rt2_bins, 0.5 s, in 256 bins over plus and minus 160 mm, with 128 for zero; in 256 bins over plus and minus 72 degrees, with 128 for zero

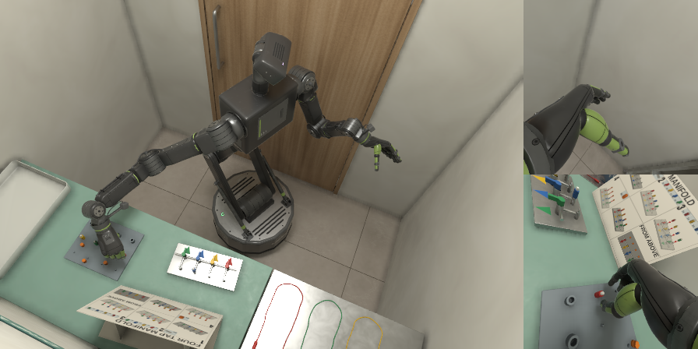R 43 -758 62, -1 -5 -100, 98 -20 0, 19, tips 15 23 125, 15 70 126, 6 44 74, -10 40 66, -22 39 59. L 521 278 184, 82 -30 -49, -29 -95 9, 96, tips 15 12 123, 21 -106 124, 4 -106 125, -13 -107 122, -28 -104 102. Base. Camera 757 -723 1542, -35 36 -86, 68 73 3

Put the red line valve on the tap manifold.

0 127 128 125 133 126 135 206 128 128 128 128 128 128 128 128 128 128 128 128 128 128 128 128 128 128 128 128 128 0 128 128 128 128 128 128 128 128 128 128 128 128 128 128 128 128 128 128
